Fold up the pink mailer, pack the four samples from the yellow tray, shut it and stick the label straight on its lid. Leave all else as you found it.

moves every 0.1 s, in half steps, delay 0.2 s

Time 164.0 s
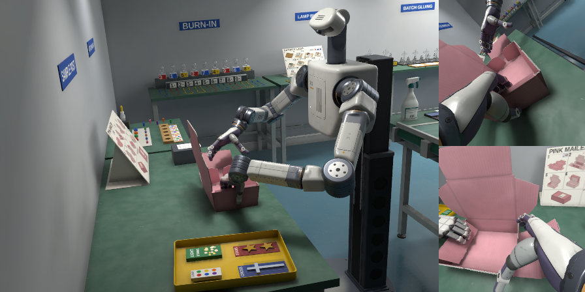C517 R498647683508575434400504492096t516465608i521627609m504624611r487622609l469620589e556628790 L504667625496598519523519405037t515479624i521428625m503428625r487427621l472425609e582626560

Rr500505497 Li500501501
R500510498500502502500t498507507i500489509m500489509r500490509l503492509
R503530495499502506500t496513509i500488510m500488510l503489511 Lm500501500
R504550493498500508500t497512508i500487509m500488509r500488509l502490509
R501556496498500510500t499510505i500494504m500495504l501496504
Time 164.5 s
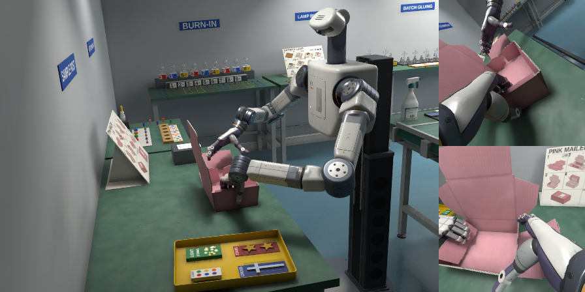C517 R498648683507575434400503492096t517467611i521624612m504625613r488625610l471620589e557629790 L504667625496598519523520405037t515479624i521428626m504427625r487427621l472425609e582626560

R496548499500500510500t500503503i500499501m500500499r500497502l500499501
R496536501500500508500t500506502i500494502m500497500 Li500501499
R494526499499500506500t501520506i500485505m500492502
R492518498t501534507i499479506m500488503r500496503l500496503 Li500500499
R490514498t500527507i499486504m500491503
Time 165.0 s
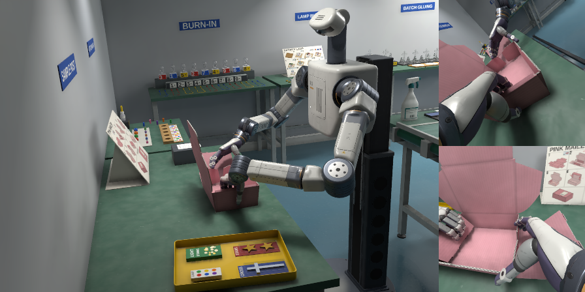C517 R498658682502574433400495492096t517478618i522613619m504616618r488616616l472613596e563634788 L504667625496598519523520405037t515479624i521428626m504428625r487427621l472425609e582626560

R488508500t499519503i499488505m501486506r500489505l500491507
R488504498t499477494i500513498m500506500r500501499l500497503 Lt500499500
Rt499469490i500520493m500511497r500505497l500505496
R496502499t499474491i500520492m500513496l500506496 Lt500498500m500499500
Rt499491496i500508496m500505498l500504497
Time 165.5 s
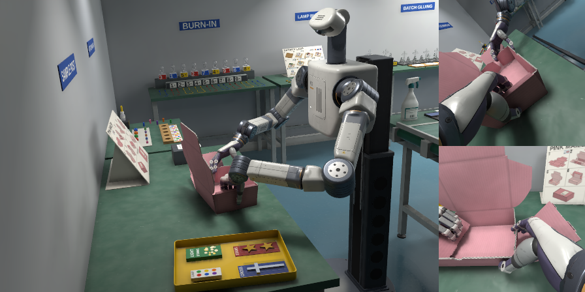C517 R495661682501574433400495492096t516494623i521603624m504608623r488611619l472606601e563635787 L504667625496598519524519405038t515480625i521427625m504428625r487427621l472425609e583626560

Rt501500500l500503497 Li500501501
R500500500t499502501m500499500 Li500502501
Rt501501500
R500500502
Rt500499500l500500501 Lt499498500
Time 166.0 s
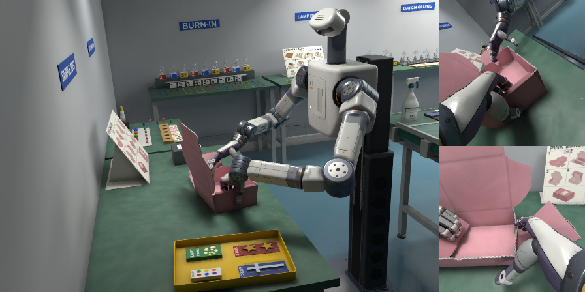C517 R495661682501574433400495492096t515479618i521615619m504616620r488616617l472612596e563635787 L504667625496598519524520405037t515479625i521427626m504427625r487427621l472425609e582626560

Rt499500500 Lt499498499i500502499
Rl499500500
Lt499497499
Rl500501499
R498496500t500497499i500507495m500507495r500508494l500507494
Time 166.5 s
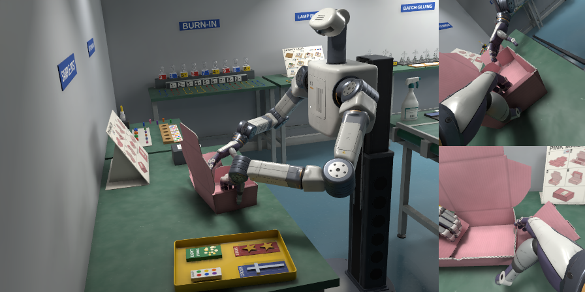C517 R495661682501574433400495492096t515479618i521615619m504616620r488616617l472612597e563635787 L504667625496598519524520405037t515479624i521428625m504427625r487427621l472425609e583626560

R494484499500494498500t500488493i500514489m500511491r500510492l499509491
R490470498500490498500t498487491i500512490m500511491l499508492
R486468499501486496500t497491492i500509493m500508494r500508494 Lt500497500
R486474497501486496500t500496495i500503498l499504495
R482480496501484496500
